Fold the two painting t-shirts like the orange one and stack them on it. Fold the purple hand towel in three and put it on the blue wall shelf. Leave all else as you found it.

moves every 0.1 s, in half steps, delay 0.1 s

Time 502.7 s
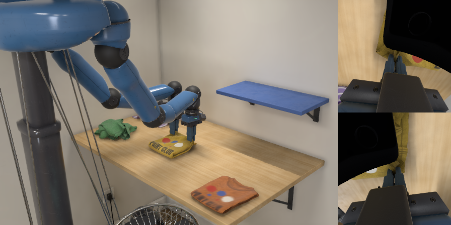C520 R517689676495600496575506566007e477632612 L497689699496600497426494433008e426631670

R491470489504500494500 L491470491504500494500
R489466489506500494500 L489466489504502494500
R485466489506500492500 L487464487506502492500
R485464489506500492500 L485464487506500492500
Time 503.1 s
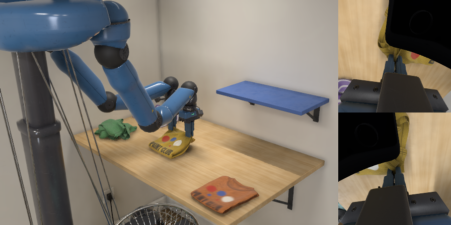C520 R515681674501600501575499566007e472636607 L495681697501600501425502434008e421635667

R485466485504498492500 L485466487506500494500
R485468485504500492500 L485468487506500494500
R485472487506500494500 L483472485504500494500
R487478489504500496500 L487478487504500494500
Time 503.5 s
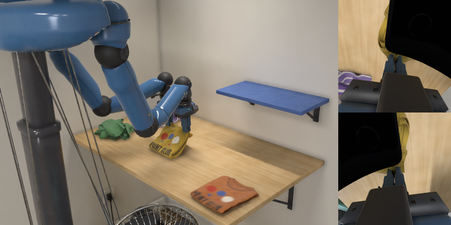C520 R511674671506600506575492566007e469639602 L491674694506600505425508434008e416638664

R489484491502500496500 L489484491504500496500
R494490494 L494490496
R498496498
hold
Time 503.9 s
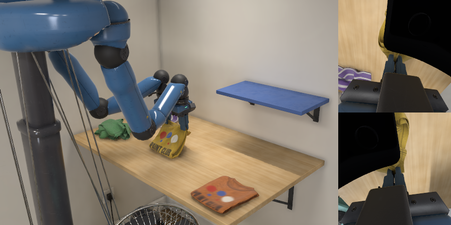C520 R510671670508599507575490566007e467640601 L490671693508599507426511434008e414639662

L500500500
hold
hold
R494490496502500496500 L494490496502500496500
R491482491506500494500 L491482491504500494500
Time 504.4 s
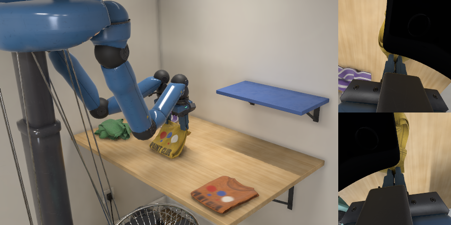C520 R510672670508599507575490566007e467640601 L490671693508599507426511434008e414639663

R487474487506500492500 L487474489506500492500
R487468487507500490500 L485466487509500491500
R487462487509500491500 L485462487509500491500
R487460489509500491500 L489460489509500491500
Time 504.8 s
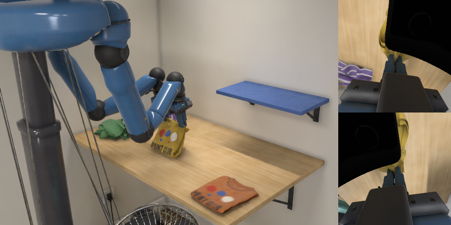C520 R507665667514598512574481565007e464642596 L487665690514598513427519435008e409642660

R489458491511500489500 L491458491511500489500
R491458491511500489500 L491458491511500489500
R494458494509500489500 L492458494511500489500
R496460496509500489500 L494462496509500491500
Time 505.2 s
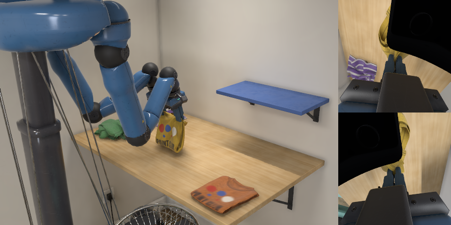C520 R505657665521596519572471563007e462643594 L485657688522596519428529436007e407643658

R496468498507500490500 L498466498506500492500
R498476498506500494500 L500474498506500492500
R500486500504500496500 L500486500
hold
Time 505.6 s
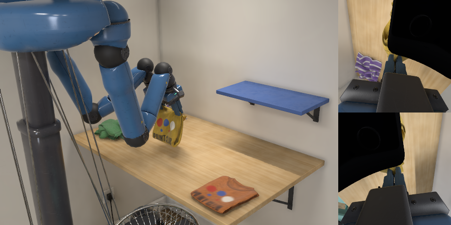C520 R504649665528593525570463561007e460644593 L484649687528593525431538438007e406643657

R500498500
hold
hold
hold
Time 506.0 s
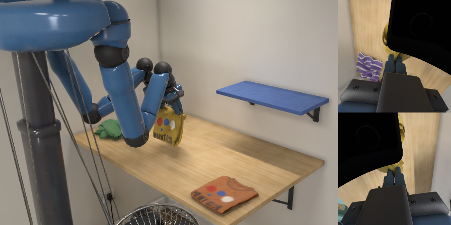C520 R504649665528593525569462561007e460644593 L484649688528593525431538438007e406643657

hold
hold
hold
B500500495
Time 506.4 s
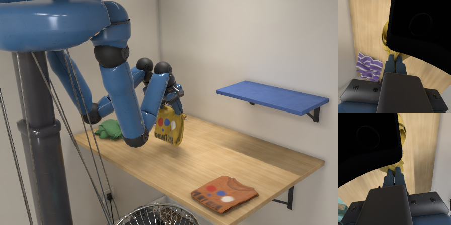C520 R504649665528593525570462561007e460644593 L484649688528593525431538438007e406643657

B500500485
B500500471
B500500458
B500500447
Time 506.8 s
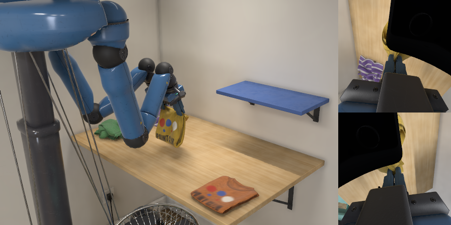C520 R508649658530593523573462557007e460644588 L490649682530593523427538443007e411643656

L500498498 B500500438
B500500432
B500500428
B500500427
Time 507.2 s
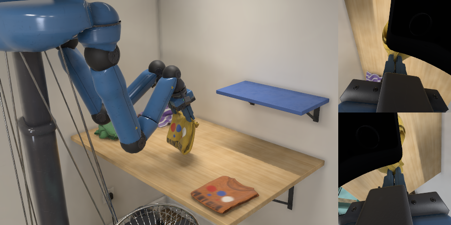C520 R519649635534593517583462541007e457644575 L505649662534593517417538458007e423643652

B500500429
B500500435
B500500443
B500500453
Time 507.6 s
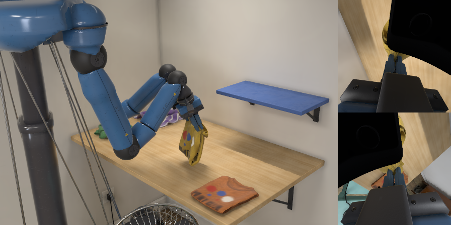C520 R524649609536593510590462523007e452644564 L516649638536593510411538476007e434643645

B500500464
B500500478
hold
hold
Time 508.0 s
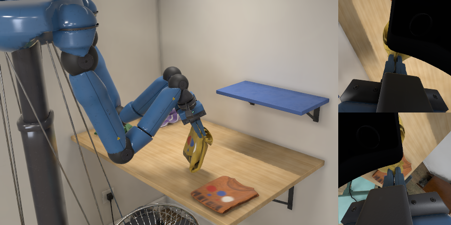C520 R525649597537593507591462515007e449644560 L520649627537593506409538485007e437643643

B500500500
hold
hold
hold
